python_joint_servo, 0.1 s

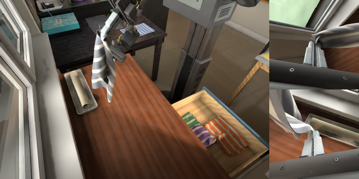R joints 30 22 -70 103 29 -61 14, 582 -74 1017, 82 19 -55, 40 -87 30, 2. L joints 133 5 -128 113 -69 -23 126, 626 143 1355, 81 18 -56, -51 -27 -82, 3. Torso joints 940. Camera 783 602 1606, -32 -57 -76, -86 51 -1
right.servo_j([0.527, 0.387, -1.223, 1.806, 0.498, -1.059, 0.251])
right.gripper.move(0.002)
left.servo_j([2.320, 0.079, -2.229, 1.981, -1.200, -0.394, 2.202])
left.gripper.move(0.003)
torso.move(0.940)

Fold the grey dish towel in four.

right.servo_j([0.535, 0.449, -1.119, 1.886, 0.268, -1.122, 0.290])
right.gripper.move(0.004)
left.servo_j([2.302, 0.163, -2.209, 2.001, -1.173, -0.422, 2.103])
left.gripper.move(0.000)
